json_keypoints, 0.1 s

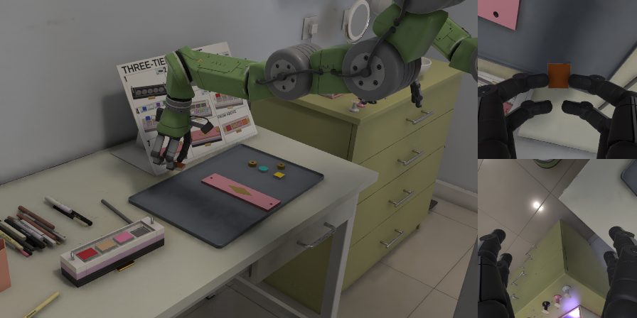R 436 -260 203, 0 0 -100, 60 80 0, 126, tips 18 -74 147, 18 74 147, -18 74 147, -18 -74 147. L 618 324 78, 10 7 -99, -57 82 0, 20, tips 18 19 131, 18 -17 130, -18 -13 129, -18 14 129. Base. Camera -418 964 695, 69 -57 -44, -61 -79 6
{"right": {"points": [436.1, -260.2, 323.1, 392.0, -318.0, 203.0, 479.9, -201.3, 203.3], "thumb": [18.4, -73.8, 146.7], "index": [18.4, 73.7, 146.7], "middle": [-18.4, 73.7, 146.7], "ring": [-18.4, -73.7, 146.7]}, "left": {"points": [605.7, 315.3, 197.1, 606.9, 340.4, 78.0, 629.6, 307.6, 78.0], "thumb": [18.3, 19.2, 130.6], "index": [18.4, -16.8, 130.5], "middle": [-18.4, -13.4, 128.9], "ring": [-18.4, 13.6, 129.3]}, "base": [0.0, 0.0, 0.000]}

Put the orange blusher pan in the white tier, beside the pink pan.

{"right": {"points": [436.3, -260.0, 323.0, 392.4, -318.0, 202.8, 480.2, -201.2, 203.3]}, "left": {"points": [584.8, 342.7, 202.2, 585.8, 362.5, 83.2, 603.4, 344.4, 83.0], "thumb": [18.3, 16.4, 129.3], "index": [18.4, -12.8, 128.5], "middle": [-18.4, -13.2, 128.7], "ring": [-18.4, 14.0, 129.3]}, "base": [-0.1, 0.0, 0.000]}
